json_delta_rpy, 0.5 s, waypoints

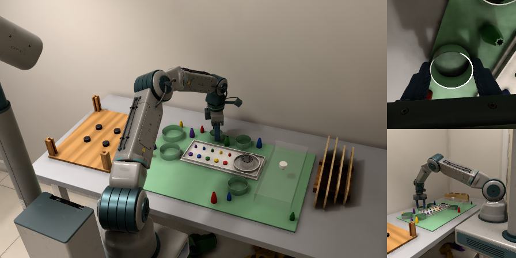R 711 9 34, 0 0 -100, -88 -48 0, 54. Base. Camera -516 -505 1026, 72 36 -59, 42 -90 -4

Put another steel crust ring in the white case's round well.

{"arm": {"position": {"x": -3.8, "y": -4.9, "z": 34.2}, "grip": 0.40}}
